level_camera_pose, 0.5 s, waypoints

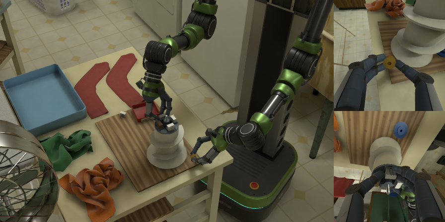R -27 1113 1129, 23 97 -11, 64 -6 77, 21, tips 0 -20 145, 12 13 144, -12 22 147. L 101 1244 1044, -75 64 -17, -22 0 98, 18, tips 0 20 144, 12 -16 147, -12 -14 146. Base. Camera 1309, 0 70 72, 100 0 0
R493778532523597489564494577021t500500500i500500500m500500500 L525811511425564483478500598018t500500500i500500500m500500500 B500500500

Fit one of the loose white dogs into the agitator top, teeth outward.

R493773532525596488566492575030t500495501i500510503m500502500 L525811511425565483478500598002t500494498i500507498m500506497
